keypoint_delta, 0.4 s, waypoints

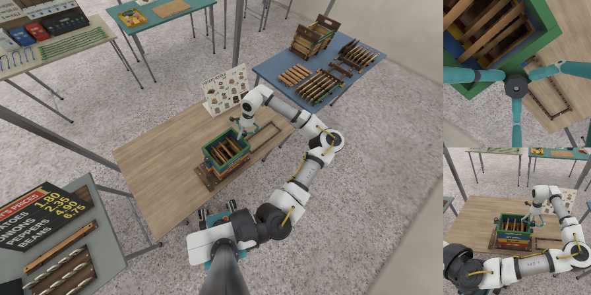R 130 800 472, 0 100 0, 48 0 88, 39, tips 0 -26 168, 22 13 168, -23 13 168. Base. Camera 1053, 0 90 44, 100 0 0

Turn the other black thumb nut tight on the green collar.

R500500500558499506442499494t500500500i500500500m501500500 B500500500
